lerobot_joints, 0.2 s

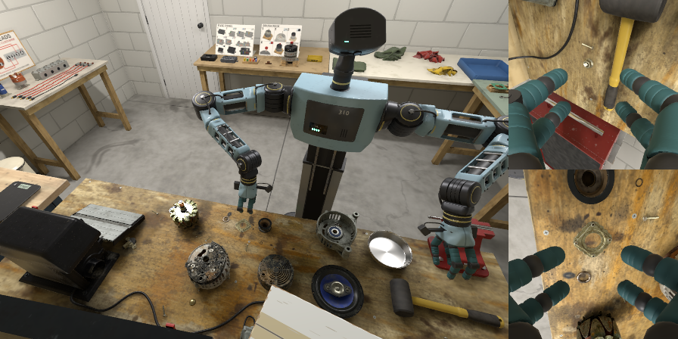R joints 88 67 -107 128 68 -71 53, 401 -226 102, 18 1 -98, 96 22 18, 44, tips 19 -30 114, 19 30 115, -19 31 115, -19 -30 115. L joints 58 95 -64 128 -121 69 -123, 451 419 202, 48 23 -85, -83 -21 -52, 47, tips 19 32 131, 19 -31 131, -19 -31 131, -19 31 131. Torso joints 825. Base. Camera 932 42 885, -66 -29 -69, -38 93 -3
{"right_j1.pos": 87.8, "right_j2.pos": 66.7, "right_j3.pos": -106.9, "right_j4.pos": 128.3, "right_j5.pos": 67.7, "right_j6.pos": -71.0, "right_j7.pos": 53.3, "right_grip.pos": 40, "right_thumb_x.pos": 18.5, "right_thumb_y.pos": -30.3, "right_thumb_z.pos": 114.2, "right_index_x.pos": 18.6, "right_index_y.pos": 30.3, "right_index_z.pos": 114.5, "right_middle_x.pos": -18.6, "right_middle_y.pos": 30.5, "right_middle_z.pos": 114.6, "right_ring_x.pos": -18.6, "right_ring_y.pos": -30.4, "right_ring_z.pos": 114.7, "left_j1.pos": 58.4, "left_j2.pos": 95.2, "left_j3.pos": -64.4, "left_j4.pos": 128.2, "left_j5.pos": -121.1, "left_j6.pos": 68.9, "left_j7.pos": -123.2, "left_grip.pos": 42, "left_thumb_x.pos": 18.8, "left_thumb_y.pos": 32.2, "left_thumb_z.pos": 131.3, "left_index_x.pos": 18.6, "left_index_y.pos": -31.3, "left_index_z.pos": 130.7, "left_middle_x.pos": -18.6, "left_middle_y.pos": -31.2, "left_middle_z.pos": 130.7, "left_ring_x.pos": -18.6, "left_ring_y.pos": 31.5, "left_ring_z.pos": 131.0, "t1.pos": 825.3, "forward.pos": 0.0, "left.pos": 0.0, "turn_left.pos": 0.0}

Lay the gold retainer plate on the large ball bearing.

{"right_j1.pos": 85.5, "right_j2.pos": 64.0, "right_j3.pos": -107.7, "right_j4.pos": 122.2, "right_j5.pos": 69.8, "right_j6.pos": -69.2, "right_j7.pos": 49.9, "right_grip.pos": 40, "right_thumb_x.pos": 18.6, "right_thumb_y.pos": -30.6, "right_thumb_z.pos": 114.2, "right_index_x.pos": 18.6, "right_index_y.pos": 30.4, "right_index_z.pos": 114.4, "right_middle_x.pos": -18.6, "right_middle_y.pos": 30.6, "right_middle_z.pos": 114.3, "right_ring_x.pos": -18.6, "right_ring_y.pos": -30.5, "right_ring_z.pos": 114.3, "left_j1.pos": 58.4, "left_j2.pos": 95.2, "left_j3.pos": -64.5, "left_j4.pos": 128.1, "left_j5.pos": -121.1, "left_j6.pos": 68.8, "left_j7.pos": -123.2, "left_grip.pos": 42, "left_thumb_x.pos": 18.8, "left_thumb_y.pos": 32.1, "left_thumb_z.pos": 131.3, "left_index_x.pos": 18.6, "left_index_y.pos": -30.9, "left_index_z.pos": 130.8, "left_middle_x.pos": -18.6, "left_middle_y.pos": -31.5, "left_middle_z.pos": 130.7, "left_ring_x.pos": -18.6, "left_ring_y.pos": 31.5, "left_ring_z.pos": 131.1, "t1.pos": 825.2, "forward.pos": 0.0, "left.pos": -0.1, "turn_left.pos": 0.0}
